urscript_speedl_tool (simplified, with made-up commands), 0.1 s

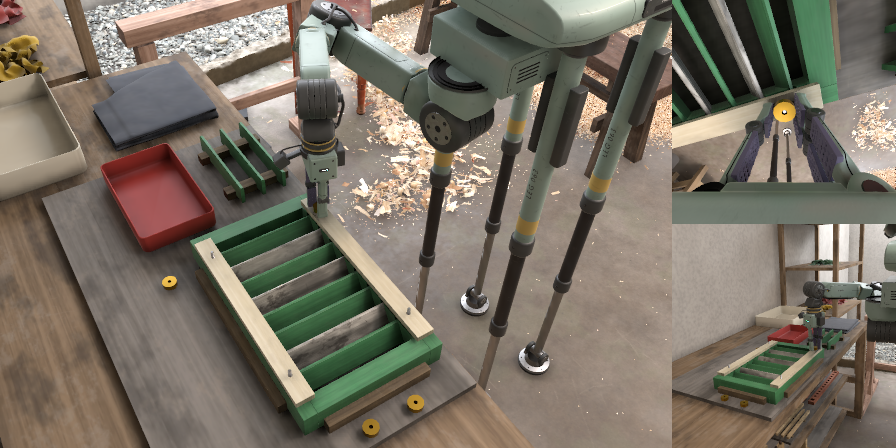R -35 880 943, 0 100 0, -24 0 97, 25. Base. Camera 981, 0 71 71, 100 0 0

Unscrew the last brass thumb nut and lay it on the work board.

speedl(in_tool([0.005, 0.005, -0.001, -0.01, 0.00, -2.25]), a=5)
rq_move(254)
set_base([0.000, 0.000, 0.00])
